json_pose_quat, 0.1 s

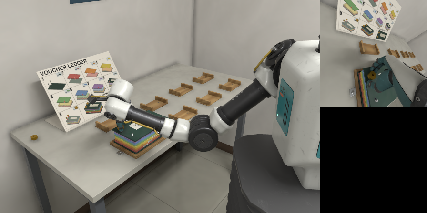R 568 -346 95, 0 1 -100, 27 -96 -1, 29, tips 14 25 124, 24 69 125, 7 69 125, -10 40 60, -22 40 55. Base. Camera 295 556 651, 11 -89 -45, -99 -11 -2
{"arm": {"position": [0.568, -0.346, 0.095], "rotation": [0.003, -0.991, -0.137, -0.001], "gripper": 0.029, "thumb": [0.014, 0.025, 0.124], "index": [0.024, 0.069, 0.125], "middle": [0.007, 0.069, 0.125], "ring": [-0.010, 0.040, 0.060], "little": [-0.022, 0.040, 0.055]}, "base": [0.000, 0.000, 0.000]}

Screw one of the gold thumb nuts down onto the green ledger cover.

{"arm": {"rotation": [-0.001, -0.930, -0.368, 0.000], "gripper": 0.030, "thumb": [0.015, 0.025, 0.124], "middle": [0.007, 0.068, 0.125], "ring": [-0.010, 0.040, 0.062], "little": [-0.021, 0.039, 0.058]}}
